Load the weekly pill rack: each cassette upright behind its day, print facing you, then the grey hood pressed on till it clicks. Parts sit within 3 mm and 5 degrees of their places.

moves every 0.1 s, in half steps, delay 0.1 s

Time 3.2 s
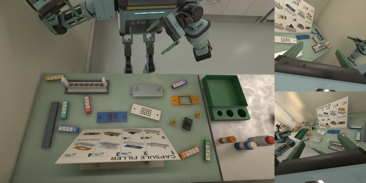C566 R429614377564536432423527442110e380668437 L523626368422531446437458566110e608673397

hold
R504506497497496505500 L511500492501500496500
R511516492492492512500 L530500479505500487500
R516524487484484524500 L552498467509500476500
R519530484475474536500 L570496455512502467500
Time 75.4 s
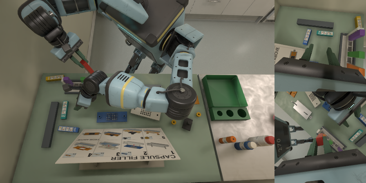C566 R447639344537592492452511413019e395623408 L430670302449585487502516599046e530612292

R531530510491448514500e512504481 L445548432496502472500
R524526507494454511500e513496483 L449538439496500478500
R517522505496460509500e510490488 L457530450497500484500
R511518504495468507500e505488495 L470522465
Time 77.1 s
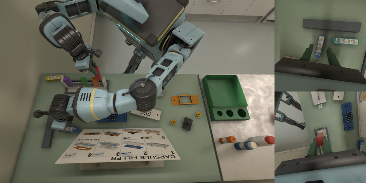C566 R454658345527596501501501400019e397628404 L415682284468594486507517598046e509621300

R500562500
R500546500
R500528500
R500512500
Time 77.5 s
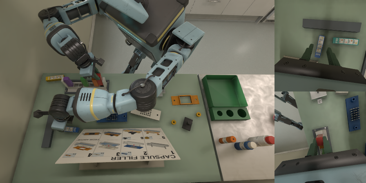C566 R454669345527596501501501400019e397634405 L415682284468594486507517598046e509621300

hold
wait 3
R500500502
R501502504500500498500
hold
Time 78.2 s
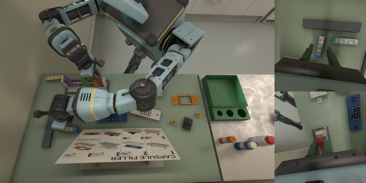C566 R454671346527596501501501400019e397635406 L415682284468594486507517598046e509621300

R500504502
R500506500
R500508500
R500510500
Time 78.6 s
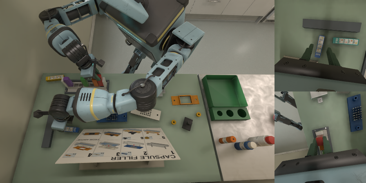C566 R454672346528596501501501400019e396636406 L415682284468594486507517598046e509621300

R500510500
R500510500
R500512500
R500512500
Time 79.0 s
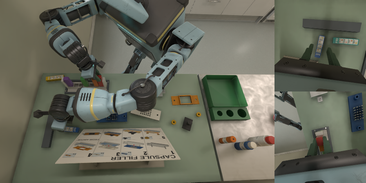C566 R454674346528596501501501400019e396637406 L415682284468594486507517598046e509621300

R498510500
R498510500
R500512500
R500512500
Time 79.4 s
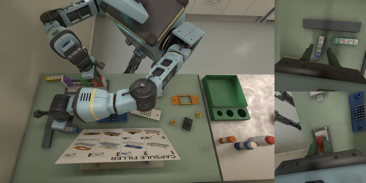C566 R454676346528596501501501400019e396638407 L415682284468594486507517598046e509621300

R500510500
R500510500
R500512500
R500500500
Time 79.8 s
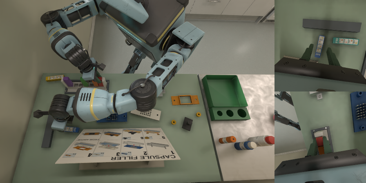C566 R454678346528596501501501400019e396640407 L415682284468594486507517598046e509621300

hold
hold
hold
hold
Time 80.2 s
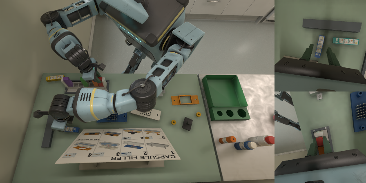C566 R454678346528596501501501400019e396640407 L415682284468594486507517598046e509621300

hold
L501520496
L503542493
L503552493
L501550494
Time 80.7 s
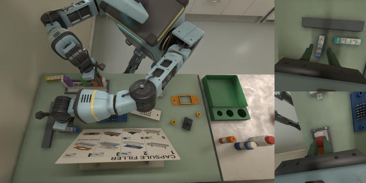C566 R454678346528596501501501400019e396640407 L416688283468594486507517598046e509625300

L497544496
L495536497500502500475
L495524497
L498514498
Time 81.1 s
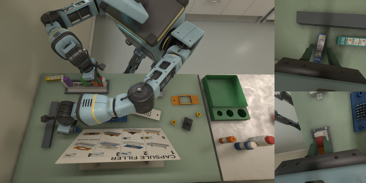C566 R454678346528596501501501400019e396639407 L415696282468594486508517598046e508629300

L498506500
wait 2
L500504500500500500493
L500504500500500500504
hold
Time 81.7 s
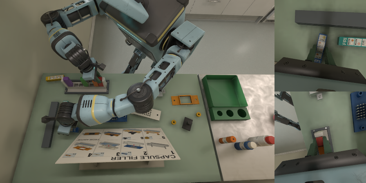C566 R454678346528596501501501400019e396640407 L415698282468594486508517598027e507630301

hold
L500500500
L500482500
L498458498
L487442488498506498500
L479442478495516497500
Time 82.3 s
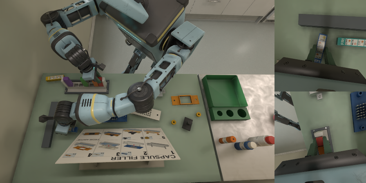C566 R454678346528596501501501400019e396640407 L414692281468594486508518598026e507628301

L476446474489532494500
L481452475482546491500
L486458480478554492500
L490462484478560490500
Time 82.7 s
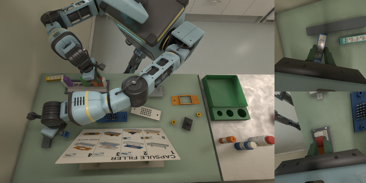C566 R454678346528596501501501400019e396639407 L410680276468594486536526590026e502626306

L498466490477564488500
R500500500500500500515 L504472497475564489500
L511476504475566489500
L518482509475566487500
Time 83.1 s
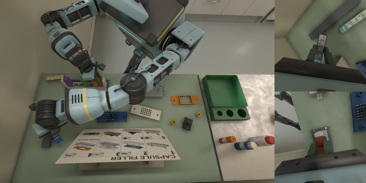C566 R454678346528596501501501400026e396640407 L410673274468593484574535557026e500623308

L526488515477566486500
R500496500 L531492522477566486500
R500476500 L539496529477566486500
R500452500500502498500 L544502534477566486500e553478469
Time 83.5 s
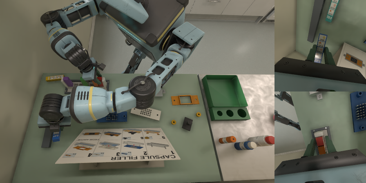C566 R454676346528596501501501400034e396638407 L417671279469593482595532499026e510618300

R493430497501508496500e498482500 L549506539477566486500e554476473
R480418494502516491500e495464505 L554510544477566486500
R464416483506530480500 L557514547476566484500
R449418470510544471500 L560510551476564484500
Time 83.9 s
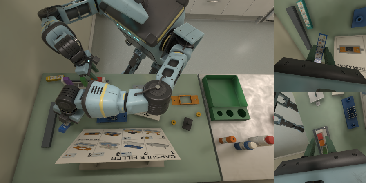C566 R449659344535594499488503401034e395631408 L428672289468593480584518448026e522613294

R439442460515550466500 L565518558478564484500
R435464450517550464506 L567518560478566484500
R437488444521548463500 L570520561476566484500
R442506438523548463500 L570520563479562486500e539484492
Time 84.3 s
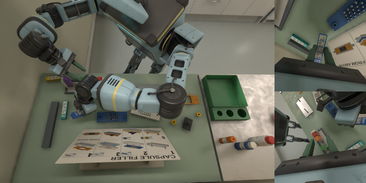C566 R437650335555583494459521411040e394631409 L441676300469593480554499416026e530612292

R456524436525546464500 L563518558483548487500
R472538436529542463500 L553516550488534490500
R496550442531538461500 L538512535495518495500
R520554447531536463500 L523508522
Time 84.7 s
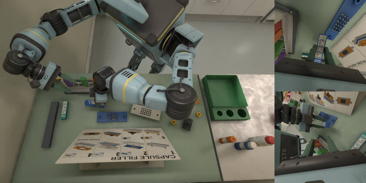C566 R429657320576564488444556439040e401638400 L455680313469593479522485404026e538609290

R539552459526528470500 L511504512500500500500
R547544472520520478500
R540530484510512488500
R527518492503504495500
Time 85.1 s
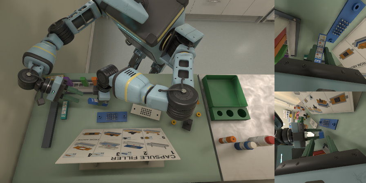C566 R438667313584552484447574459040e405646397 L456680314469593479522485404026e539609290

R512508498
hold
hold
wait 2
R513516501500502500500
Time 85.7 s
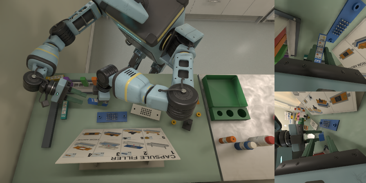C566 R439668313584551484447574459040e405647397 L456680314469593479522485404026e539609290

R525530503500504500500
R529532502500504500500
R530522496
R524516495
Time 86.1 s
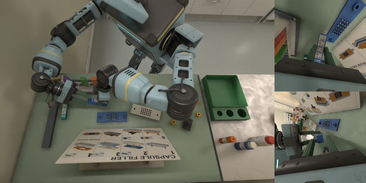C566 R445674313584551482446574460040e405652399 L456680314469593479522485404026e539609290

R516508497
R508504498
hold
hold
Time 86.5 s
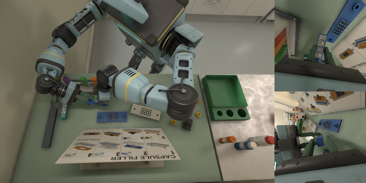C566 R447675312584551482446574460040e405653398 L456680314469593479522485404026e539609290

R500500500500500498475
hold
hold
hold
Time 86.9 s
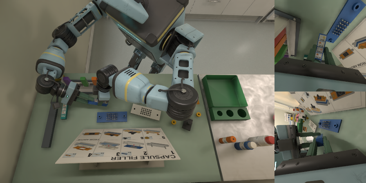C566 R447675312584551482447575460019e405653398 L456680314469593479522485404026e539609290

hold
hold
R500500500500500500495 L500500500500500500520
hold
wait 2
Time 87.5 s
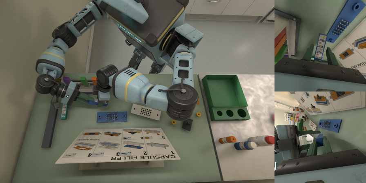C566 R447675312584551482447575460019e405653398 L456680314469593479522485404046e539609290

hold
hold
R487496495498500502500 L505488503
R465488487497498505500 L512468508
R440476486489488515500 L514460509
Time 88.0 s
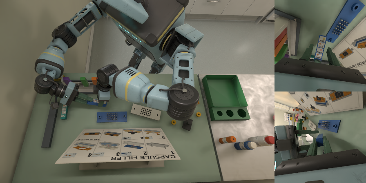C566 R445674312584551482446574459019e406653398 L457678315469593479522485404046e539609290

R419462492477476527500 L511466506
R414450508471468537500 L507478505
R422442528470464541500
R435438550470460541500 L500498502
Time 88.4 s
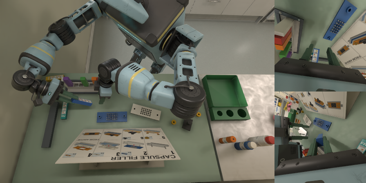C566 R426664313572568487443548434019e408636393 L459672316469593479522485404046e542605291

R451438567473456538500
R465444579475454538500
R476450583479452537500
R487460584483450536500
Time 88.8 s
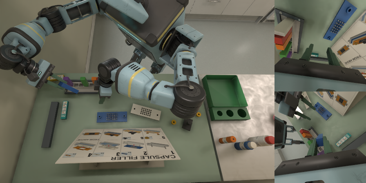C566 R418651329552585493461517410019e397628405 L459672316469593479522485404046e542605291

R496474578485448534500e469462556
R502496567488450531500e474464554
R507520554493456526500e483486534
R505550534498470519500e486514523 Le500494502
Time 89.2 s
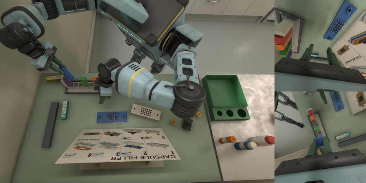C566 R418649343534594499491502400019e392622414 L459672316469593479522485404046e542605291

R500574512500486508500e489534515
R496582501e491540508
R494574499
R496552499
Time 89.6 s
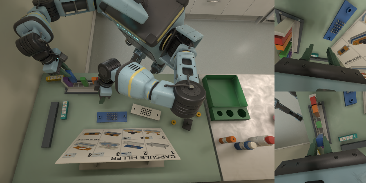C566 R417666346528596502501502400019e389629418 L459672316469593479522485404046e542605291

R498534500
R498518500
hold
R500502500
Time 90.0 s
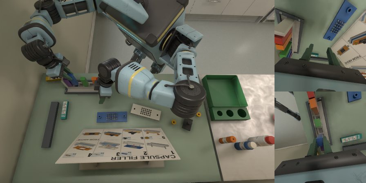C566 R417671346528596502500502400019e389632419 L459672316469593479522485404046e542605291

hold
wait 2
R500500498
R497502495498498500500
hold
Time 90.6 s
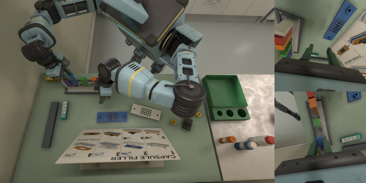C566 R417672345528596501501501400019e389632418 L459672316469593479522485404046e542605291

R500502498
R500504500
R500508500
R500510500
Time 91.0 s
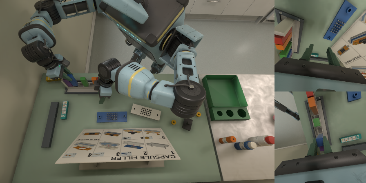C566 R417673345528596501501501400019e389633418 L459672316469593479522485404046e542605291

R500510500
R500510500
R500510500
R500510500
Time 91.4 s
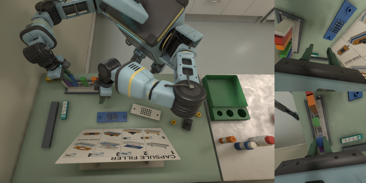C566 R417675345528596501501501400019e389634419 L459672316469593479522485404046e542605291

R500510500
R500510500
R500510500
R500510500
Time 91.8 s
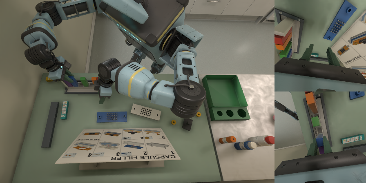C566 R417677345528596501501501400019e389635419 L459672316469593479522485404046e542605291

R500510500
R500510500
R500510500
R500508500
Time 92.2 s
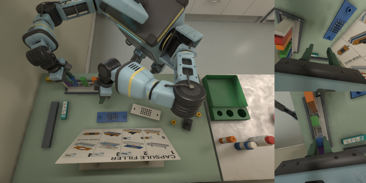C566 R417679345528596501501501400019e389636419 L459672316469593479522485404046e542605291

R500500500
hold
hold
hold
hold
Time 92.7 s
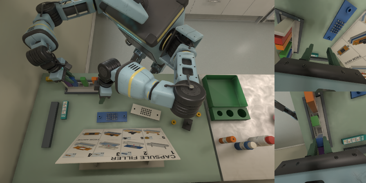C566 R417679345528596501501501400019e389636419 L459672316469593479522485404046e542605291

hold
R500500500500500500515
hold
hold
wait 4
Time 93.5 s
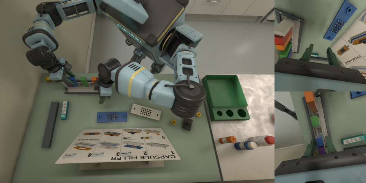C566 R417679345528596501501501400034e389636419 L459672316469593479522485404046e542605291

hold
R500498500
R500480500
R500458500500502500500
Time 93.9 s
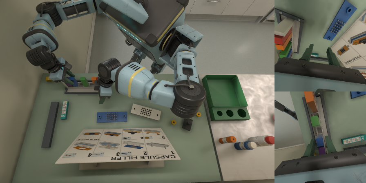C566 R417678345528596501501501400034e389635419 L459672316469593479522485404046e542605291

R501450496500512502500
R498454488499526504500
R493468475497542507500
R488484464497556507500
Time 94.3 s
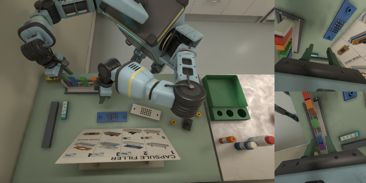C566 R416668343526597497487500401034e389630418 L459672316469593479522485404046e542605291

R486498450495564503500
R482504441492566502512
R479514437492566502500
R480520433492566500500
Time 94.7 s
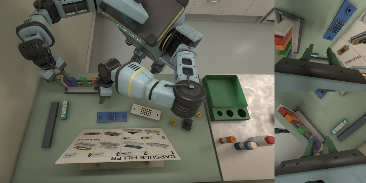C566 R413668334519597484448497415044e390629416 L459672316469593479522485404046e542605291

R480526433489564496500
R480530435489564494500
R480536443486564493500
R484538452486560491500e506516489
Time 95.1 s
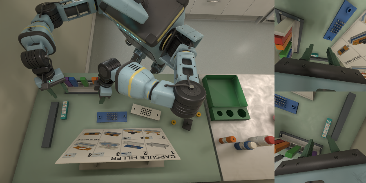C566 R409673319510595471413494450046e394631410 L459672316469593479522485404046e542605291

R489536466486552491500
R493528477488540490500
R496524489493526493500
R497518495495514497500
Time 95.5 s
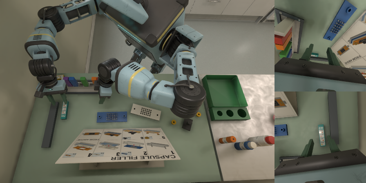C566 R406681311503591459400499490046e394636408 L459672316469593479522485404046e542605291

R500510498
hold
hold
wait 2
R498522500500500500496 L496484499504494501500
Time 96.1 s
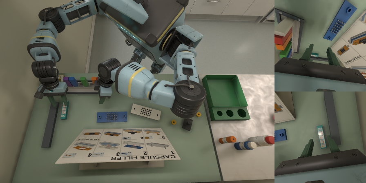C566 R406683310502591458400500494046e394637409 L459672316469593479522485404046e542605291

R498544500 L493466497511484504500
R498556498 L491460498520468506500
R497554495 L487460497530454508500
R498546492 L485462495537446509500e508494500
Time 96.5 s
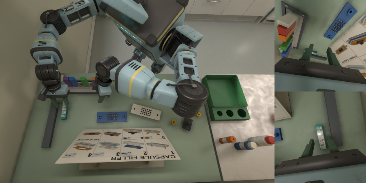C566 R405692310502591458400500494042e395642409 L457665316469594484539497408046e543604291

R499536494500500500479 L484464493536444507494
R499524496 L482464493536444505500
R500518498 L480466492536444505500
R502516498 L479468488537444501500
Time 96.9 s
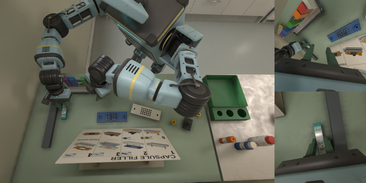C566 R405698309502590457400500494025e396645408 L454656315469595497573522436040e544603291

L477472486536444499500e493496504
R500516498502500500495 L477476486536444497500e489496504
L477474486536444495500e487496505
L475478487537444492500e485496505
